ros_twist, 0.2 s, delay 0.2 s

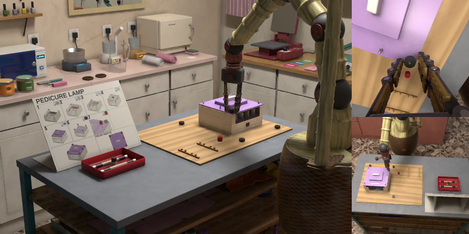R 569 -167 138, 1 0 -100, -97 -26 -1, 35. Base. Camera -692 1731 844, 61 -73 -31, -77 -64 0

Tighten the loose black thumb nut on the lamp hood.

twist: {linear: {x: -0.001, y: 0.000, z: 0.002}, angular: {x: 0.00, y: 0.02, z: 0.37}}
gripper: {position: 0.016}
cmd_vel: {linear: {x: 0.000, y: 0.000}, angular: {z: 0.00}}
